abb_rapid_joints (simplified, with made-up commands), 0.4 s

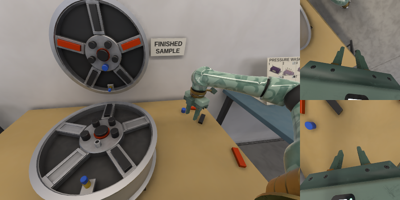R joints 109 81 -99 102 123 -104 -32, 457 -467 131, 0 1 -100, -100 8 0, 43. L joints 149 85 -115 117 156 -138 102, 385 423 269, -1 0 -100, -28 96 0, 35. Torso joints 235. Base. Head -32 34. Camera 187 -46 528, 71 -44 -56, -52 -85 0
T_ROB_R: MoveAbsJ [108.7,80.7,-99.4,101.8,123.3,-104.0,-31.9], v10, fine, tool0;
T_ROB_R: g_MoveTo 42.8;
T_ROB_L: MoveAbsJ [149.3,85.1,-114.7,117.4,156.4,-137.8,102.1], v10, fine, tool0;
T_ROB_L: g_MoveTo 34.9;
Set_torso [235.5];
Set_base [0.0,0.0,0.0];
Set_head [-31.7,34.0];

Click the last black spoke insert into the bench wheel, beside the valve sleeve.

T_ROB_R: MoveAbsJ [102.0,80.0,-97.2,83.4,120.9,-98.4,-68.7], v300, fine, tool0;
